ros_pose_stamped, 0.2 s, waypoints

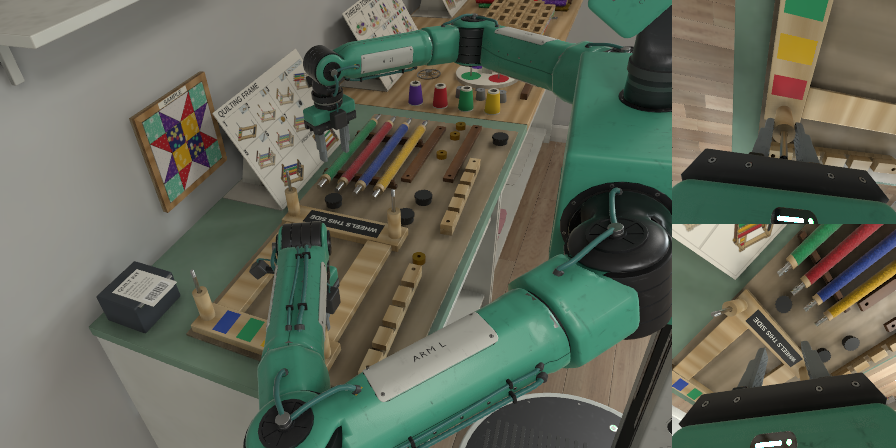R 643 -242 1013, 0 0 -100, -55 -83 0, 50. L 511 194 907, 1 0 -100, -7 -100 0, 29. Base. Camera 159 780 1677, 35 -71 -61, -92 -37 -10
right_pose: {position: {x: 0.6433, y: -0.2417, z: 1.0125}, orientation: {x: -0.957, y: 0.289, z: 0.001, w: 0.001}}
right_gripper: {position: 0.0501}
left_pose: {position: {x: 0.5107, y: 0.1938, z: 0.9073}, orientation: {x: 0.999, y: -0.033, z: 0.004, w: 0.001}}
left_gripper: {position: 0.0289}
base: {forward: 0.0000, left: 0.0000, turn_left: 0.000}

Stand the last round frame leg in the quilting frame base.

right_pose: {position: {x: 0.6435, y: -0.2417, z: 1.0124}, orientation: {x: -0.957, y: 0.289, z: 0.002, w: 0.002}}
left_pose: {position: {x: 0.5098, y: 0.1934, z: 0.9066}, orientation: {x: 0.999, y: -0.033, z: -0.001, w: 0.003}}
left_gripper: {position: 0.0499}
base: {forward: 0.0001, left: 0.0000, turn_left: 0.000}
